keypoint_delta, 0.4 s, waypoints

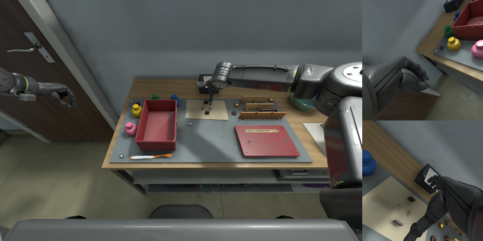R 138 437 498, 0 100 0, 5 0 100, 81, tips 12 -30 91, 18 109 91, 3 106 94, -11 103 93, -26 96 80. L -437 367 367, 0 100 0, -34 0 -94, 3, tips 12 -32 105, 20 -47 105, 6 -47 105, -8 -33 56, -18 -33 50. Base. Head 0 52. Camera 1311, 0 79 61, 100 0 0

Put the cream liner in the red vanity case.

R500512500t501510507i499489508m500493506r500495505l503501499 L500500500498500496501500504t500499499i500501500m500500500r500500500l500500501 B500500500
